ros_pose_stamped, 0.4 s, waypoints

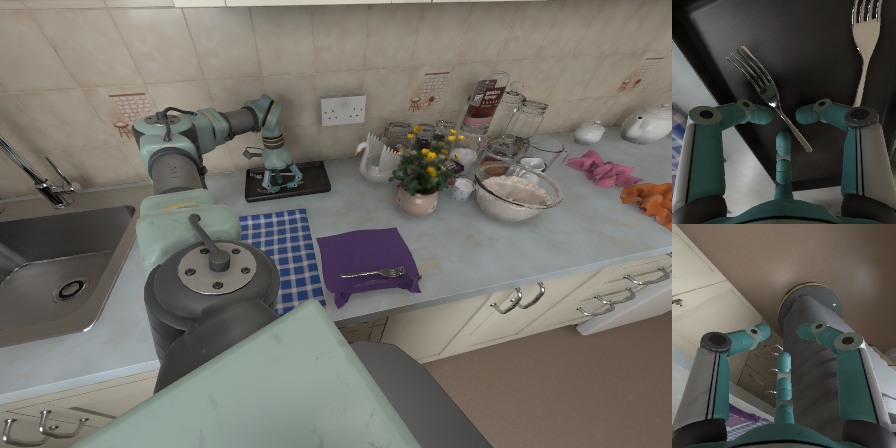R 356 -171 1020, 0 0 -100, -100 0 0, 37, tips 0 -26 147, 23 13 146, -24 14 147. L 308 715 920, 0 -1 -100, 16 99 -1, 30, tips 0 23 133, 20 -11 132, -19 -12 133. Base. Head 55 45. Camera 71 69 1413, 40 58 -71, 82 -57 0
right_pose: {position: {x: 0.3561, y: -0.1707, z: 1.0200}, orientation: {x: -0.707, y: 0.707, z: -0.001, w: 0.000}}
right_gripper: {position: 0.0375}
right_thumb: {thumb_x: 0.0000, thumb_y: -0.0264, thumb_z: 0.1465}
right_index: {index_x: 0.0230, index_y: 0.0134, index_z: 0.1463}
right_middle: {middle_x: -0.0235, middle_y: 0.0137, middle_z: 0.1466}
left_pose: {position: {x: 0.3076, y: 0.7154, z: 0.9201}, orientation: {x: 0.081, y: 0.997, z: -0.005, w: 0.002}}
left_gripper: {position: 0.0296}
left_thumb: {thumb_x: 0.0000, thumb_y: 0.0231, thumb_z: 0.1329}
left_index: {index_x: 0.0199, index_y: -0.0110, index_z: 0.1323}
left_middle: {middle_x: -0.0194, middle_y: -0.0117, middle_z: 0.1327}
base: {forward: 0.0000, left: 0.0000, turn_left: 0.000}
head: {pan: 0.960, tilt: 0.784}

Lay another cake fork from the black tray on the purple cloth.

right_gripper: {position: 0.0371}
right_thumb: {thumb_x: 0.0000, thumb_y: -0.0261, thumb_z: 0.1464}
right_index: {index_x: 0.0236, index_y: 0.0139, index_z: 0.1468}
right_middle: {middle_x: -0.0235, middle_y: 0.0135, middle_z: 0.1467}
left_pose: {position: {x: 0.3075, y: 0.7148, z: 0.9093}, orientation: {x: 0.081, y: 0.997, z: -0.005, w: 0.002}}
left_gripper: {position: 0.0300}
left_thumb: {thumb_x: 0.0000, thumb_y: 0.0233, thumb_z: 0.1327}
left_index: {index_x: 0.0198, index_y: -0.0105, index_z: 0.1326}
left_middle: {middle_x: -0.0193, middle_y: -0.0117, middle_z: 0.1328}
head: {pan: 0.957, tilt: 0.784}
